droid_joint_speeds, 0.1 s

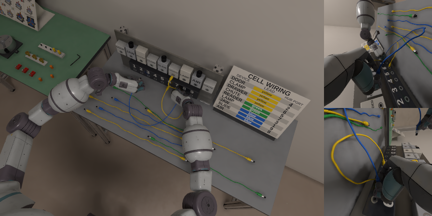R joints 86 26 -59 67 77 -34 -86, 1010 -72 80, 79 0 -61, 0 100 0, 1, tips 25 43 133, 27 72 135, 9 56 79. L joints 81 42 -45 97 72 -50 -73, 885 154 227, 78 -2 -62, 3 100 1, 1, tips 24 -44 133, 27 -73 136, 9 -56 79. Torso joints 443. Base. Camera 365 -266 1279, 37 20 -91, 46 -89 0

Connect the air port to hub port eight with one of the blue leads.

[-0.03, 0.06, -0.02, 0.14, -0.10, 0.01, 0.15, 1.00, 0.000, 0.000, 0.000, 0.000, 0.000, 0.000, 0.000, 0.000, 0.000, 0.00, 0.00, 0.00, 0.01, 0.00, 0.00, 0.01, 1.00, 0.000, 0.000, 0.000, 0.000, 0.000, 0.000, 0.000, 0.000, 0.000, 0.000, 0.000, 0.000, 0.00]
